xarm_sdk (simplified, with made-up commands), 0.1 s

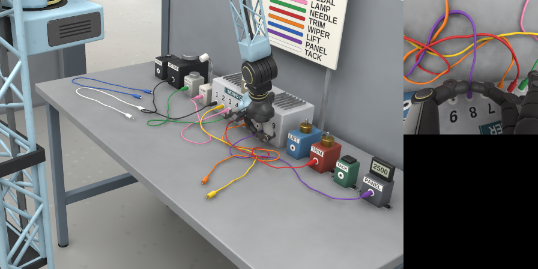R 745 -155 36, 30 19 -93, 13 96 24, 1, tips 0 -15 157, 30 121 160, 0 9 160, -30 120 161. Camera -595 -1159 866, 65 61 -45, 70 -72 4
arm.set_servo_cartesian([745.5, -154.8, 35.9, 165.8, 15.6, 168.7])
arm.set_gripper_position(3)
arm.move_thumb(0.0, -15.1, 156.9)
arm.move_index(30.3, 120.8, 160.1)
arm.move_middle(0.0, 8.8, 159.7)
arm.move_ring(-30.3, 119.9, 161.1)

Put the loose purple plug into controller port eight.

arm.set_servo_cartesian([755.4, -155.4, 37.9, 165.8, 15.9, 168.8])
arm.set_gripper_position(0)
arm.move_thumb(0.0, -12.9, 155.9)
arm.move_index(30.3, 116.9, 163.0)
arm.move_middle(0.0, 4.0, 157.4)
arm.move_ring(-30.3, 118.1, 162.7)
